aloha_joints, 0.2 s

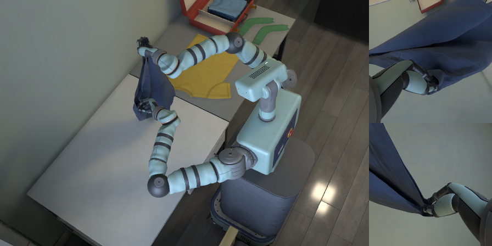R joints 139 22 -94 62 78 -97 41, 597 23 783, 63 -76 -16, 78 60 19, 0, tips 14 36 104, 18 45 106, 2 40 103. L joints 78 73 -59 127 46 -71 37, 556 185 520, 79 36 -49, -51 83 -22, 0, tips 12 -35 104, 18 -39 104, 3 -37 105. Torso joints 274. Base. Camera -186 842 1955, 31 -41 -86, -85 -53 -6
[1.354, 1.274, -1.032, 2.218, 0.811, -1.248, 0.645, 0.00, 0.012, -0.035, 0.104, 0.018, -0.039, 0.104, 0.003, -0.037, 0.105, 2.422, 0.375, -1.638, 1.086, 1.353, -1.693, 0.710, 0.00, 0.014, 0.036, 0.104, 0.018, 0.045, 0.106, 0.002, 0.040, 0.103, 0.274, 0.000, 0.000, 0.000]

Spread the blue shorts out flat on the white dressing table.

[1.334, 1.360, -1.006, 2.202, 0.826, -1.099, 0.575, 0.00, 0.017, -0.067, 0.085, 0.015, -0.019, 0.092, 0.005, -0.027, 0.098, 2.410, 0.408, -1.619, 1.136, 1.345, -1.683, 0.812, 0.00, 0.018, 0.067, 0.086, 0.015, 0.019, 0.093, 0.004, 0.034, 0.100, 0.274, 0.000, 0.000, 0.000]
